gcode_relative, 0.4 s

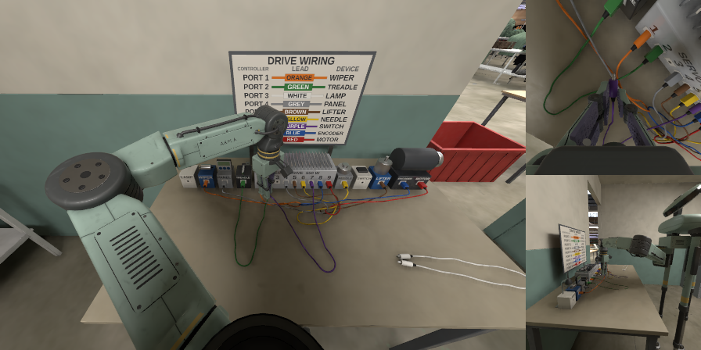R 688 -13 99, 1 2 -100, 69 -72 -1, 12. Base. Head 0 40. Camera 241 0 541, 77 0 -64, 0 -100 0

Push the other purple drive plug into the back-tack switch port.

G91 G1 X4.6 Y-107.6 Z-0.4 A0.0 B-0.2 C-12.2 S0.0
